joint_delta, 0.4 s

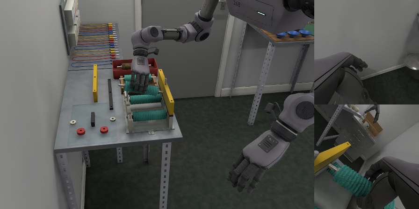R joints -12 26 119 61 -73 -66, 384 -251 157, 22 7 -97, 27 95 13, 39, tips 16 20 124, 23 73 125, 5 74 125, -13 74 122, -33 71 109. L joints -39 62 133 17 -51 51, 355 387 235, 0 0 -100, -100 0 0, 96, tips 15 12 123, 26 -105 124, 5 -106 125, -16 -106 122, -40 -102 103. Torso joints 668. Base. Camera 840 729 836, -39 -71 -58, -88 47 2

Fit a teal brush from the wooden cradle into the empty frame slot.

R502451411483525411485t502525493i499487497m500493498r500496499l500499500 L502497500502499497500 B500500500
